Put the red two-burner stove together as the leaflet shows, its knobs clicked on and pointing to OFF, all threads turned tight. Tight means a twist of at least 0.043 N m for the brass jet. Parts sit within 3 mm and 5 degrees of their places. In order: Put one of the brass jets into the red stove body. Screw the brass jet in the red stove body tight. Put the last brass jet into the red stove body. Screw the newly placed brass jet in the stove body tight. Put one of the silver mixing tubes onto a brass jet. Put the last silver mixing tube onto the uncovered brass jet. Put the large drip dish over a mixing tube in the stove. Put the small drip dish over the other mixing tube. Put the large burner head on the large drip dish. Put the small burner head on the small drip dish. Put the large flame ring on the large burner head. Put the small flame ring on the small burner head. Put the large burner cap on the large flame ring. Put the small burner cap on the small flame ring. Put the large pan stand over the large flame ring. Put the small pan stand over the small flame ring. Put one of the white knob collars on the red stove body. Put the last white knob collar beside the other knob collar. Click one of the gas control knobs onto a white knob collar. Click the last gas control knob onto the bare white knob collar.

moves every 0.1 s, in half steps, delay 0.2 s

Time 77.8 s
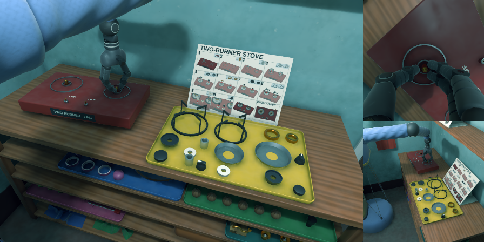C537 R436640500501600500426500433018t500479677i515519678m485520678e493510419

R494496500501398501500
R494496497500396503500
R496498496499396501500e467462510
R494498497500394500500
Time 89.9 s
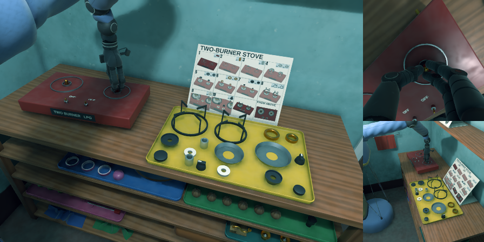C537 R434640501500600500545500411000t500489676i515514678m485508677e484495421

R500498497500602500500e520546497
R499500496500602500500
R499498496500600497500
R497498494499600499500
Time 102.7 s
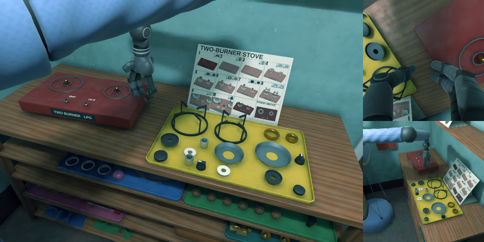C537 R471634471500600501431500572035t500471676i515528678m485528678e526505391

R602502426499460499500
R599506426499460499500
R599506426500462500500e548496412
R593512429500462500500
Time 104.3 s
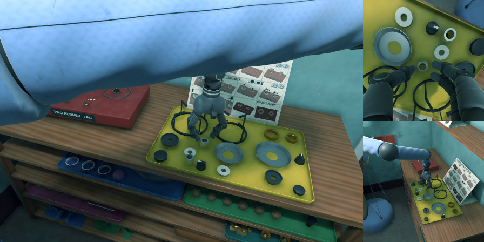C537 R530649429500600500400500500035t500471676i515528678m485528678e557512337

hold
hold
R501516501e499522504
R506532503e499532507
R503536500e499526510
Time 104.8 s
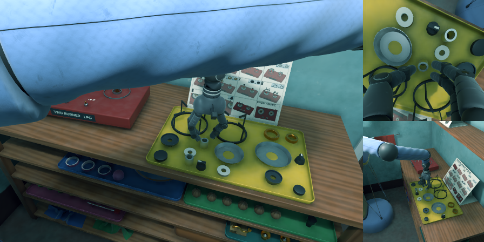C537 R530649429501600500400501500035t500471676i515528678m485528678e557512337

R499524501
R496516499
hold
hold
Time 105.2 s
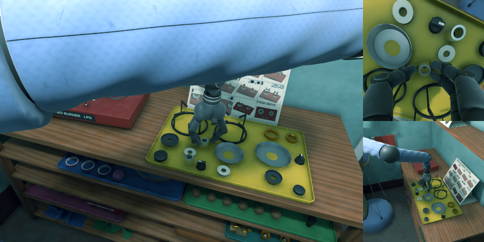C537 R531656430501600500400501500035t500471676i515528678m485528678e557516339

hold
Rt500503501i500496500m500495500
Rt500504501i500495500
Rt500504500m500494500
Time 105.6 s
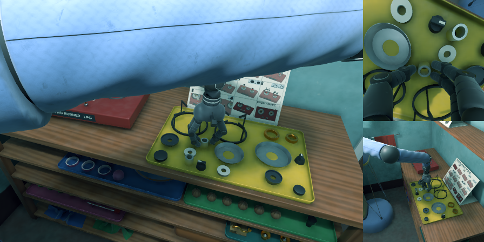C537 R531657430501600500400501500035t500471676i515528678m485528678e557516339

Rt500506500i500495500m500494500
Rt500506500i500495500m500494500
Rt500500499i500495500m500500499
Rt500503499i500499500m500497499
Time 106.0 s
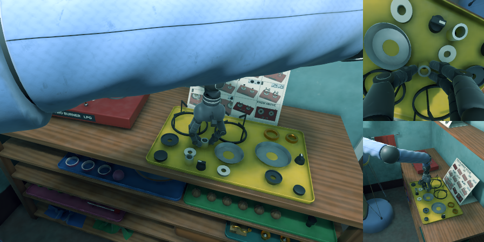C537 R531657430501600500400501500025t500475677i515523678m485523679e557516339

Rt500507498i500497499m500494498
Rt500510497i500496498m500493498
Rm500493498
Ri500495498
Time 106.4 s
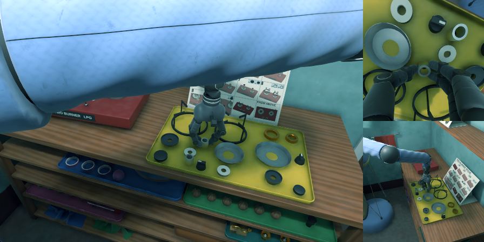C537 R531657430501600500400501500023t500476677i515521678m485522678e557516339

hold
Rt500507498
hold
hold
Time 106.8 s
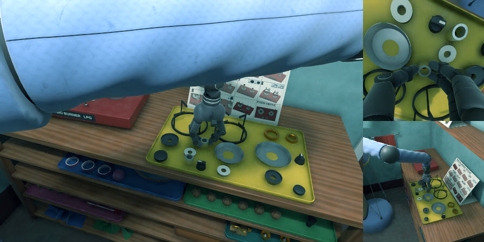C537 R531657430501600500400501500022t500477677i515521678m485522678e557516339

R493478501
R483460506
R460450520500502500500
R438450531e486482540
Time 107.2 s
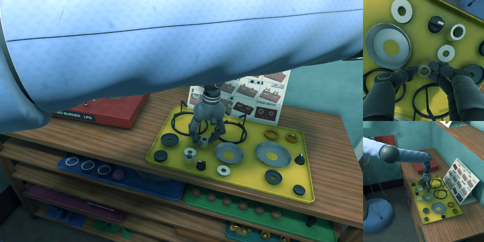C537 R530654430501600500400501500022t500477677i515521678m485522678e557516338

R418442542e479476555
R404438548e472474568
R400438550e468472572
R398442551499502501500e465478575
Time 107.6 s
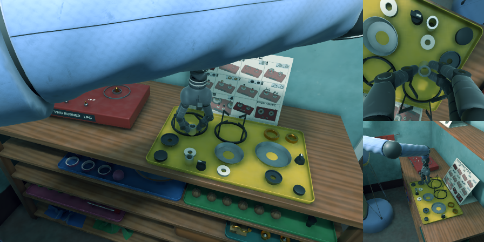C537 R516643438501600500400501501022t500477677i515521678m485522678e554511345

R400456550e463486574
R397470552t500509497i500494498m500492498e456488581
R393480557500502500500e449496588
R388482558e442502592
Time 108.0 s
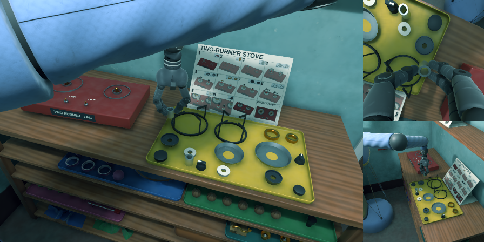C537 R494633449500600500400500502022t500477677i515521678m485522678e547505361

R386488558e438504591
R386490558e436506586
R387490557500502500500e432508585
R386490558e422504586
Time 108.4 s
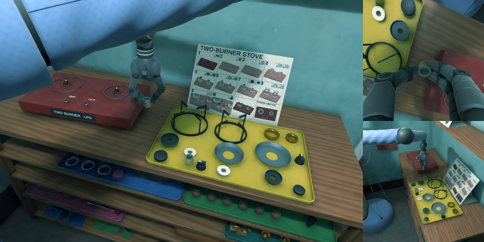C537 R470630462500600500400501503022t500477677i515521678m485521679e534504381

R387494557e419506581
R386492558501502501500e418510576
R386492558e417512572
R387496557m500491497e410512571
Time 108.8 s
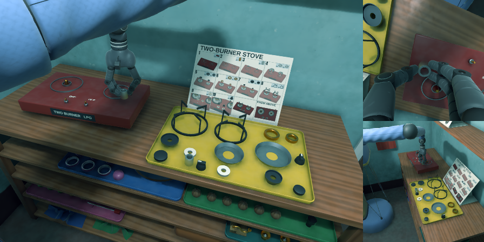C537 R446629475500600499400500504022t500477677i515521678m485521679e517504400

R386498558t500510497i500493498
R387494560503502500500
R387496560
R386498558e387502557
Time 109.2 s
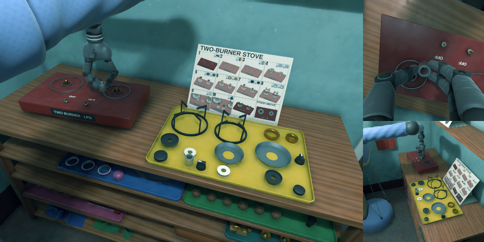C537 R421628488500600499400500505022t500477677i515521678m485521678e497506415

R386500555501502499500e374480552
R390500557e376488545
R401502551e390510537
R414504544e407522528
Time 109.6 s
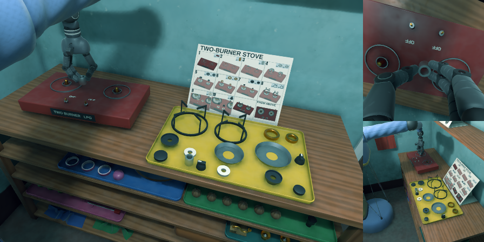C537 R397629501501600499400501506022t500477677i515521678m485521678e472505428

R431504535e422520521
R445502527e438514514
R459502518
R473500513
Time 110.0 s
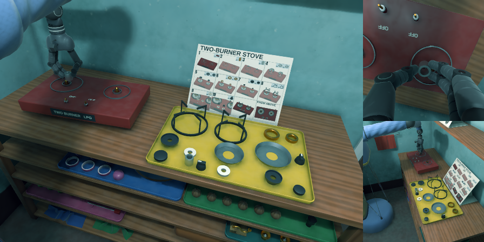C537 R379630510501600499400501506021t500477677i515521678m485521678e451507434

R484498507501502501500
R489500503
hold
hold
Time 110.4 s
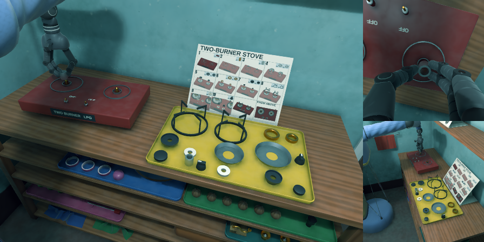C537 R374631513500600500400500507021t500477677i515521678m485521678e443509436

hold
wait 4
R501498499
hold
hold
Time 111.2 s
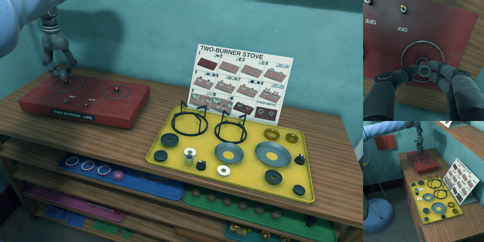C537 R374631513500600500400500507021t500477677i515521678m485521678e443509436

hold
R503512500
R507524504501500501500
R506528503
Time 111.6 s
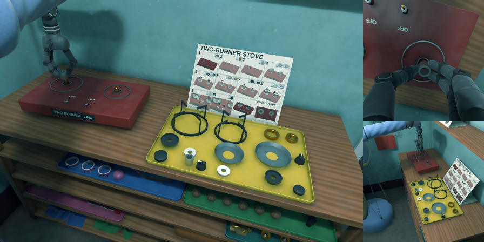C537 R374631513500600500400500507021t500477677i515521678m485521678e443509436

R503526500
R500524497
R497518497
R499508499
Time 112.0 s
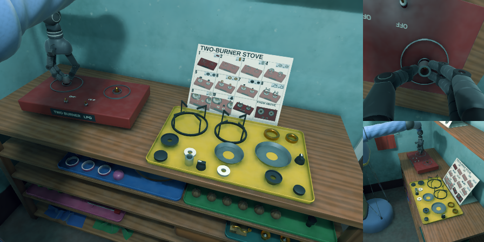C537 R375637514499600500400499507021t500477677i515521678m485521678e444514436

hold
hold
hold
hold
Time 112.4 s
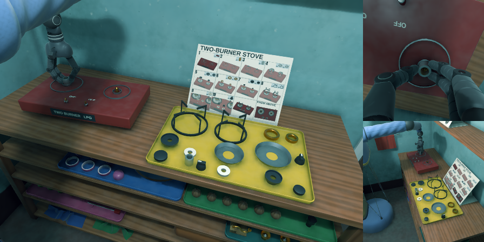C537 R375639514499600501400499507022t500477677i515521678m485521678e444515436

Rt500505499i500496499m500496499
R499500499t500499500i500499500m500499500
Rt500498500i500502500m500501500
R499498499t500497500i500503500m500503500
R501490499t500497500i500504500m500504500
R500480497t500495500i500506500m500506500
R501466496
R504458493i500502500
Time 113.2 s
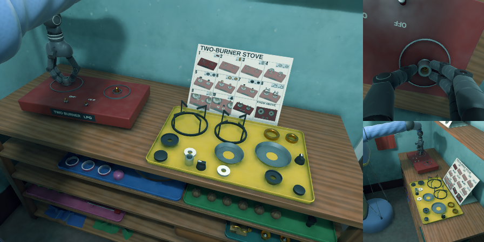C537 R376638514499600501400499507029t500473677i515525678m485525678e444515436

R518466482500498500500e527474493
R540478466500494500500
R566484448500492500500
R586490433500490500500
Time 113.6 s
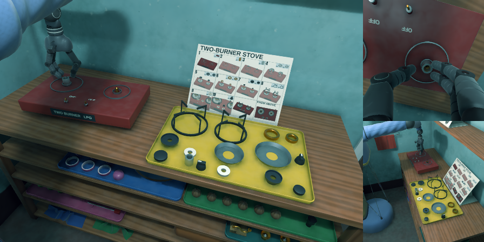C537 R379631512499600501400499506036t500470677i515528678m485529678e448510435

R596492426499490501500e610480463
R597496422497490500500
R596498421497488500500
R596502421497488500500
